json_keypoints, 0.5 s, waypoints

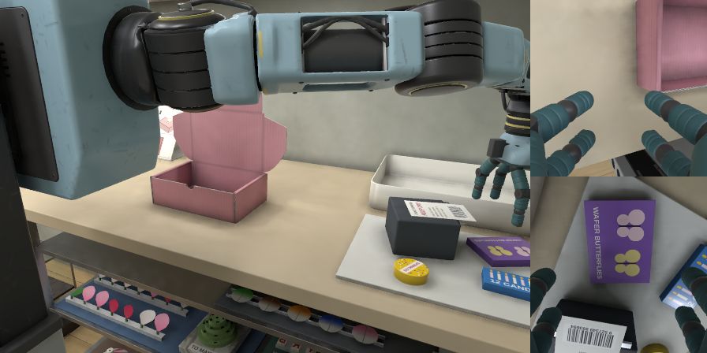R 458 -633 963, 0 0 -100, -89 -46 0, 99, tips 19 -58 131, 19 58 131, -19 57 131, -19 -58 131. L 379 235 1025, 12 -34 -93, -6 -94 34, 39, tips 19 28 131, 19 -27 131, -19 -28 131, -19 28 131. Base. Camera -280 -494 1223, 85 40 -33, 43 -90 1
{"right": {"points": [457.8, -632.9, 1082.6, 510.9, -605.0, 962.9, 405.4, -660.1, 962.3], "thumb": [18.6, -57.6, 131.4], "index": [18.6, 57.7, 131.1], "middle": [-18.6, 57.4, 131.3], "ring": [-18.6, -58.2, 131.1]}, "left": {"points": [364.6, 276.3, 1137.2, 377.3, 207.3, 1035.4, 381.1, 263.1, 1015.4], "thumb": [19.0, 28.1, 131.4], "index": [18.6, -27.5, 130.7], "middle": [-18.6, -27.9, 130.8], "ring": [-18.6, 28.1, 131.1]}, "base": [0.0, 0.0, 0.000]}

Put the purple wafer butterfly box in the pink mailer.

{"right": {"points": [459.1, -636.8, 992.8, 512.4, -608.6, 873.0, 406.5, -664.0, 872.5], "thumb": [18.6, -57.8, 131.4], "index": [18.6, 58.0, 131.0], "middle": [-18.6, 57.7, 131.2], "ring": [-18.6, -58.5, 131.0]}, "left": {"points": [364.7, 276.0, 1136.8, 377.4, 207.0, 1035.0, 381.2, 262.7, 1015.0], "thumb": [18.9, 28.3, 131.4], "index": [18.6, -27.8, 130.7], "middle": [-18.6, -28.3, 130.9], "ring": [-18.6, 28.4, 131.1]}, "base": [0.0, -0.1, 0.000]}
